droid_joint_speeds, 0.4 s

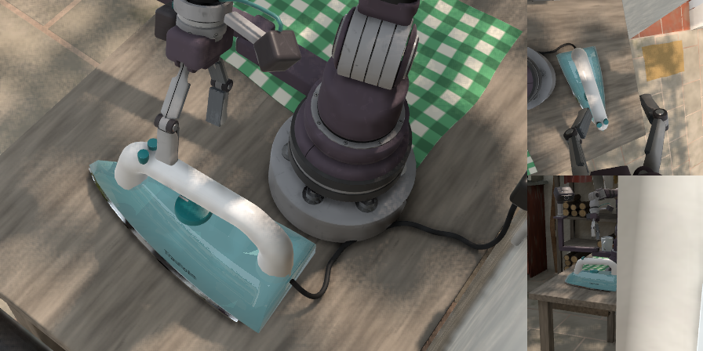R joints -18 -28 -42 118 2 67 60, 180 -73 254, 35 18 -92, 93 5 36, 64. Camera 470 178 846, -43 -26 -87, -60 80 6

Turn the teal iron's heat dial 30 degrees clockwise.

[0.29, 0.17, 0.57, 0.68, 0.41, -0.69, -0.43, 0.30]
